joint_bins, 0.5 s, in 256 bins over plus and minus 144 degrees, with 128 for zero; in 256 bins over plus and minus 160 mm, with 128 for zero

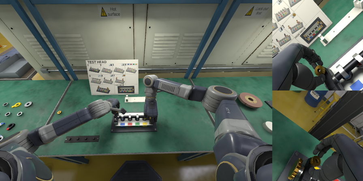R joints 22 73 -96 71 104 -102 -128, 396 -106 124, 0 0 -100, -100 -1 0, 32, tips 15 24 125, 24 70 126, 6 71 125, -10 40 66, -22 39 60. L joints 56 55 -103 114 23 -71 55, 447 125 124, 0 0 -100, -99 17 0, 19, tips 15 -31 124, 24 -64 125, 6 -65 125, -11 -43 56, -22 -42 51. Torso joints 652. Base. Camera 112 -1 710, 66 -1 -75, -2 -100 0

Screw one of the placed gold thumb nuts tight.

128 128 128 128 128 128 128 85 128 128 128 128 128 128 128 128 128 128 128 128 128 128 128 128 128 128 127 128 128 128 10 128 128 128 128 128 128 128 128 128 128 128 128 128 128 128 128 128 128 128
